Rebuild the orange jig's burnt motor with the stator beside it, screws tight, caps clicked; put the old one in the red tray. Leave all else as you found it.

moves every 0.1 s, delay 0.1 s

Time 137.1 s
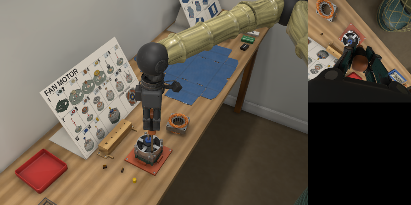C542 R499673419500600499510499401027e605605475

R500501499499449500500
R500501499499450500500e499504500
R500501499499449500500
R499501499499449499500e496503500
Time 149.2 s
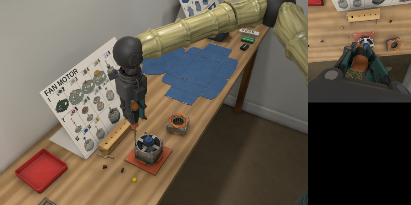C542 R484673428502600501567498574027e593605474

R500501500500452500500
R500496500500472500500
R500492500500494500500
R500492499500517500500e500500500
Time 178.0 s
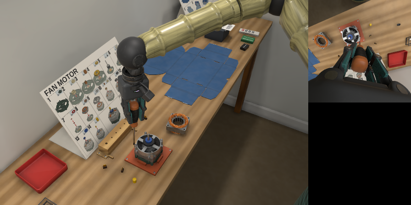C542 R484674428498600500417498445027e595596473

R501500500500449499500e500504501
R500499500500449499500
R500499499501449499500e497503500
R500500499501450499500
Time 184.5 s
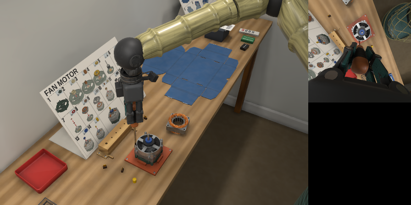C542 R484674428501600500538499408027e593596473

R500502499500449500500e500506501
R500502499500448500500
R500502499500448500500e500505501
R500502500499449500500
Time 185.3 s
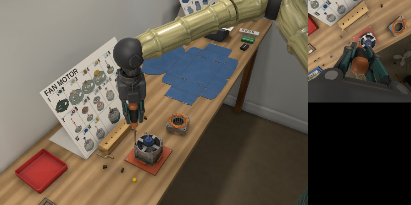C542 R484674428501600501594498534027e593599473

R501502499500449500500e502505501
R500502500500450500500
R500497500499466500500
R500492500499486500500e501501500
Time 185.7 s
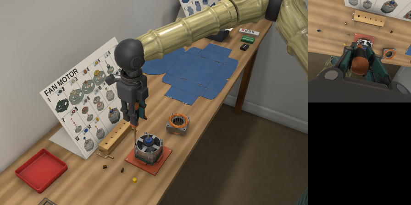C542 R484674428500600502547498588027e594600474

R500489500500497500500
R500491500
R500494499
hold
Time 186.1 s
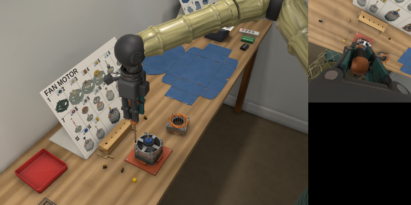C542 R484671428500600501542499591027e594599474

hold
R495495501500500499500
R489492502
R477499506500500498500
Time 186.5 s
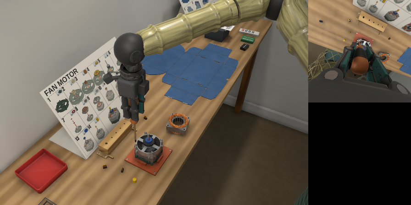C542 R483669429501600501542499591027e592598473

R466511509500500497500e466503494
R459518512500500496500e458508492
R457520513501500496500e457507490
R458519512501500497500e457506488
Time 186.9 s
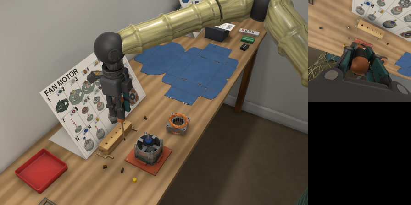C542 R468674433507600500542497591027e575600470

R462518510501500497500e462508488
R470513508
R480509505501500499500
R491503503
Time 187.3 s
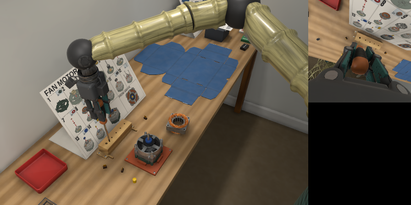C542 R453681438511599501542495590027e561602465

R498501500
hold
hold
R500506500499499500500
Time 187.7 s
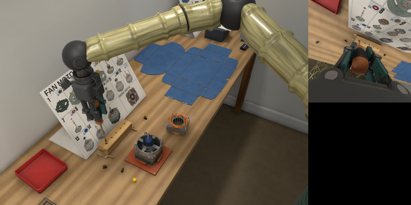C542 R452682438511599501542494591027e560602465

R500513500
R501517500
R502517499
R502516499e502510502
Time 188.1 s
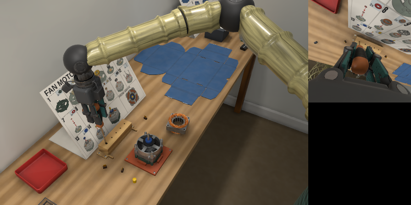C542 R452687438511599501541495591027e560605465

R502513499
R501508499
hold
hold
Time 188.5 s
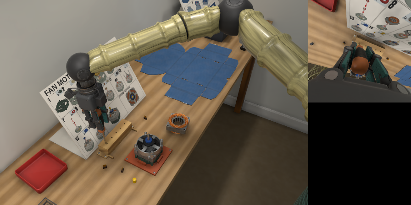C542 R453692438511599501541495591027e560607465

R500500500500500500533
hold
hold
R500500499
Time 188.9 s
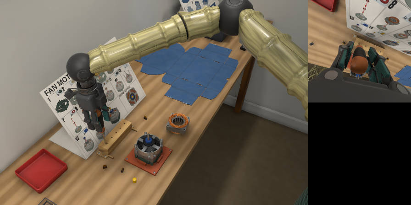C542 R453692438511599501541495591060e560607465

hold
hold
R500494500
R499485500
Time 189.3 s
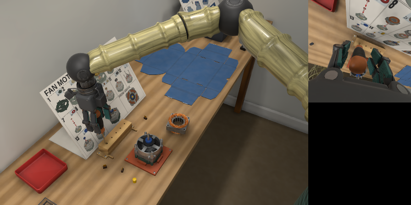C542 R453692438511599501541495591060e560607465

R497475499
R496465499e502488499
R496464499
R497471500
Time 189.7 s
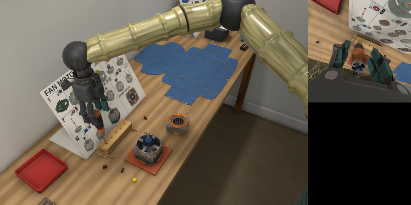C542 R451678438511599501541495591060e561602465

R498482500
R499492500
hold
hold
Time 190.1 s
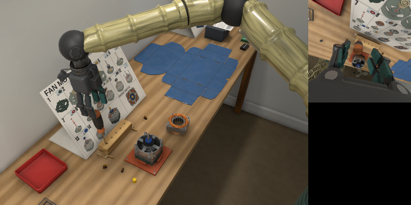C542 R451674438511599501541495591060e561599464

R501489499500501500540
R506482497500504500540
R522490492501516501538e521496508
R538507488503528502500e535503514
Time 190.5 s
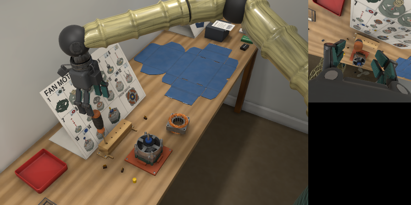C542 R455669437510599500551494586100e565597466

R545520489503533502500e538504514
R544527489502535502500e537508513
R539529489502536502500e533510511
R537529491502536502500e533510510
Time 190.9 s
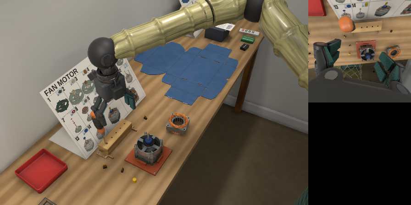C542 R473680432507600501587494548101e581600471

R534528494501535502500e529511508
R532529496501536502500e528510507
R528529497500536502500e523512505
R525529499500536502500e524512505
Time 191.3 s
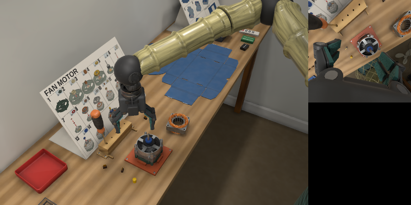C542 R487693430503600500600497496101e593604474

R522528501500535501500e520513504
R518527502500532501500e515514503
R512526502500523501500e510511502
R506523500500513501500e503508501
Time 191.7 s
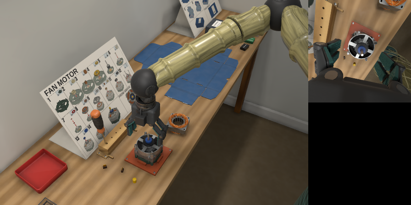C542 R495705431501600499588499452101e600610476

R502513499e502506501
hold
hold
hold
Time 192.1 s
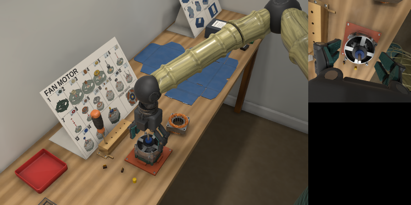C542 R496708431500600499586499448101e600611476

hold
R500508500
R500516501501501500500
R500518500
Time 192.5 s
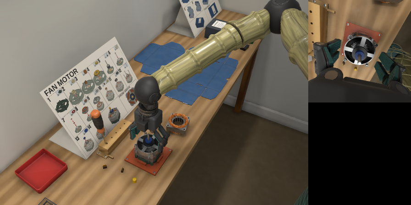C542 R496712431500600500585500448101e599612476

R499515500
R500508500
R500502499
hold
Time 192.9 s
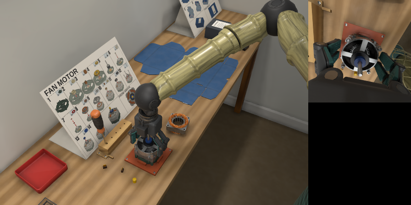C542 R496716431500600500585500448101e598613476

R500499499500500500469
hold
hold
hold
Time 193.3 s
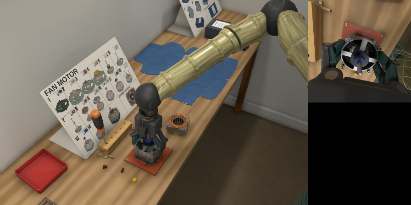C542 R496716431500600500585500448087e598613476

hold
hold
R499497500
R500494500
R500492499e502499500
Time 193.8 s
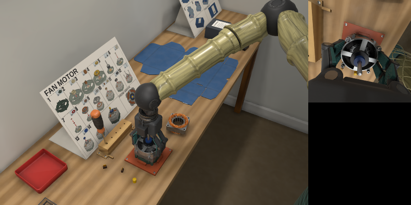C542 R496715431500600500585500448087e598613476

R500493499e502502500
R500495499
hold
hold
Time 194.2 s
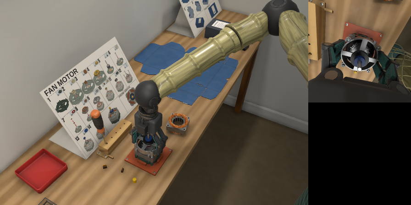C542 R496713431500600500585500448087e599613476

R500499500
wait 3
R500494499
R500489499
R500485499
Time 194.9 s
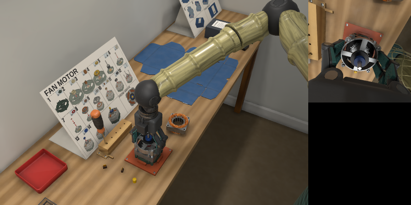C542 R496711431500600500585500448087e600612476

R500482499
R500471500
R499460499e509487500
R495456495e503485499
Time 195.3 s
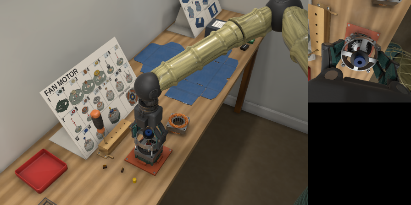C542 R496701431500600500585500448087e603608476

R489461489e492486498
R478484480
R469507472
R466521469e450503492
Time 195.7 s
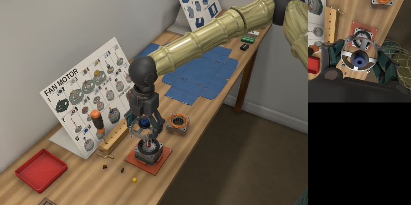C542 R489690425500600500585500447087e592603474

R466523468e452507491
R468523469e453509489
R467523468e453509487
R467524469e454510485
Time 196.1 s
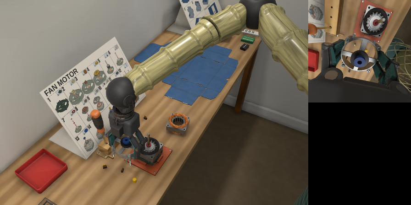C542 R475700412501600500585499447087e570607469

R468525470e456513484
R473530476e462517485
R481535482e470520487
R490533490e482519492
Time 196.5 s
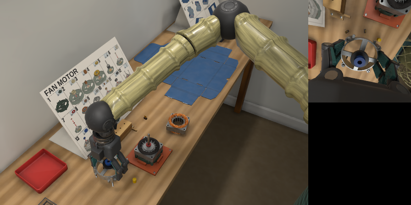C542 R462713400501600500585499448087e553613462

R497527497e493517497
R500519500
R501515500
R500512500
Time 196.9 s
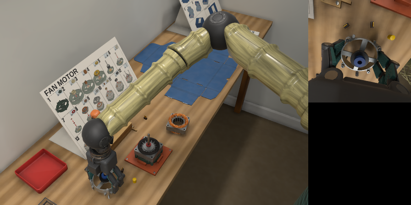C542 R460724399500600500585500448087e551619461

R500512499
R500507499
hold
hold
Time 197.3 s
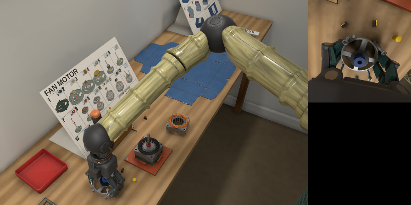C542 R460728399500600500585500448087e550620461

R500500500500500500515
hold
hold
hold
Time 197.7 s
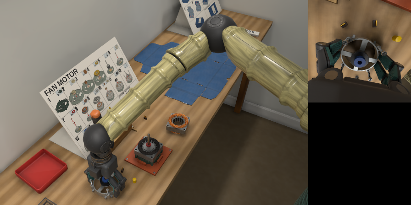C542 R460728399500600500585500448102e550620461

R500500500
hold
R500496500
R500489500
R500480499e504492502
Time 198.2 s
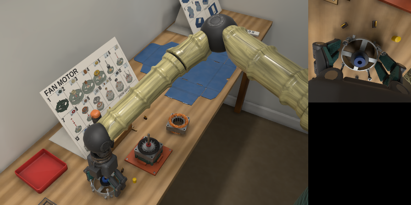C542 R460726399500600500585500448102e550619461

R501473499e506489503
R500473500e505486502
R500477500e502488500
R500486500e503494501
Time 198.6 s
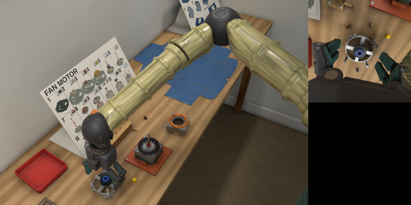C542 R460715399500600500585500448102e553614462

R500493500
R500499500
hold
hold
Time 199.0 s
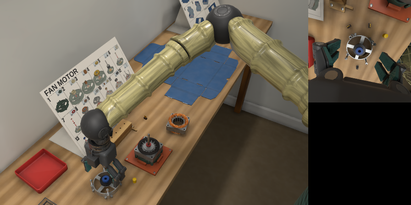C542 R460713399500600500585500448102e553613462

R501489501500498500495
R504478503500494500500
R513472511500484500500e521486509
R523474519500473500500e533490514
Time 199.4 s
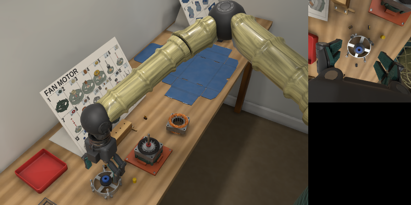C542 R463706401500600500591500458097e557609464

R527479525500466500500e538491515
R529485526500464499500e537494513
R528487526500463499500e539497513
R528487526500463500500e541497512
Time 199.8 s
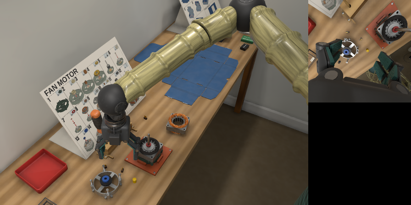C542 R475698412500600500599500511097e575606470

R529488526501464500500e540496510
R529489527501463500500e539498508
R528495526500463499500e540501508
R528505525500464499500e536505506
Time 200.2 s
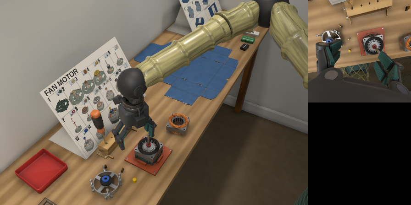C542 R487694424500600500579500562097e592605474

R524524521500470500500e526513504
R517540516500478500500e515517503
R509540508500487500500e505517502
R503529503501495500500
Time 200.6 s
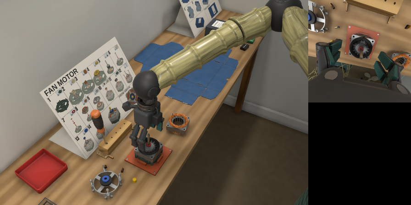C542 R495708431500600499553501585097e601612476

R501514500
hold
R500500499
hold
